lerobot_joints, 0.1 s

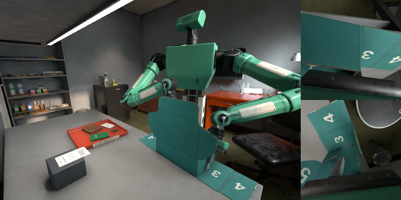R joints 42 19 -64 120 47 -109 19, 418 -7 129, 9 9 -99, -87 48 -4, 37. L joints 56 51 -90 111 35 -55 57, 551 206 21, 45 -16 -88, 33 95 0, 3. Torso joints 689. Base. Camera 1099 256 429, -84 -48 -23, -49 87 -2
{"right_j1.pos": 42.3, "right_j2.pos": 18.7, "right_j3.pos": -64.0, "right_j4.pos": 120.5, "right_j5.pos": 46.7, "right_j6.pos": -109.2, "right_j7.pos": 19.2, "right_grip.pos": 33, "left_j1.pos": 56.0, "left_j2.pos": 51.2, "left_j3.pos": -90.4, "left_j4.pos": 111.5, "left_j5.pos": 34.8, "left_j6.pos": -55.3, "left_j7.pos": 56.7, "left_grip.pos": 2, "t1.pos": 688.8, "forward.pos": 0.0, "left.pos": 0.0, "turn_left.pos": 0.0}

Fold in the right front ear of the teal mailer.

{"right_j1.pos": 50.3, "right_j2.pos": 18.9, "right_j3.pos": -73.0, "right_j4.pos": 118.9, "right_j5.pos": 58.3, "right_j6.pos": -113.2, "right_j7.pos": 19.4, "right_grip.pos": 33, "left_j1.pos": 55.1, "left_j2.pos": 51.1, "left_j3.pos": -90.6, "left_j4.pos": 110.8, "left_j5.pos": 33.5, "left_j6.pos": -54.3, "left_j7.pos": 57.3, "left_grip.pos": 0, "t1.pos": 688.3, "forward.pos": 0.1, "left.pos": 0.1, "turn_left.pos": 0.0}
